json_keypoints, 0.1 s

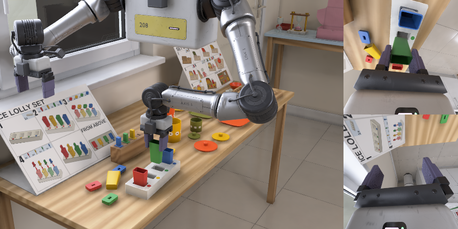R 512 -187 336, 0 0 -100, 0 100 0, 94. L 285 100 127, 1 0 -100, 1 100 0, 43. Base. Camera 1361 731 747, -82 -44 -38, -48 88 1
{"right": {"points": [511.7, -187.4, 455.8, 511.8, -244.4, 335.8, 511.8, -130.4, 335.8]}, "left": {"points": [283.6, 100.3, 246.5, 285.0, 131.5, 126.4, 284.3, 68.3, 126.6]}, "base": [0.0, 0.0, 0.000]}

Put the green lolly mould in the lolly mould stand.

{"right": {"points": [511.7, -187.8, 455.6, 511.8, -244.9, 335.7, 511.8, -130.9, 335.6]}, "left": {"points": [281.4, 107.3, 236.3, 283.0, 131.9, 116.2, 282.0, 81.7, 116.4]}, "base": [-0.1, 0.0, 0.000]}
